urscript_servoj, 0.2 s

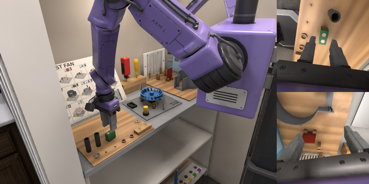R joints 161 25 -9 117 -17 -50 19, 432 -362 172, 0 0 -100, 0 100 0, 94. L joints 142 21 7 118 -35 -35 -55, 436 263 79, 1 0 -100, 99 -11 1, 35. Torso joints 803. Base. Camera -16 702 522, 51 -74 -44, -84 -55 -5
servoj([2.8111, 0.4294, -0.1520, 2.0393, -0.2897, -0.8747, 0.3272]) # right
rq_move(0) # right
servoj([2.4745, 0.3616, 0.1240, 2.0632, -0.6091, -0.6166, -0.9664]) # left
rq_move(161) # left
set_torso([0.803])
set_base([0.000, 0.000, 0.0000])

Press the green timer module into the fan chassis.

servoj([2.8101, 0.4292, -0.1519, 2.0391, -0.2900, -0.8741, 0.3271]) # right
servoj([2.4743, 0.3643, 0.1195, 2.0594, -0.6022, -0.6182, -0.9634]) # left
set_base([0.000, 0.000, 0.0003])
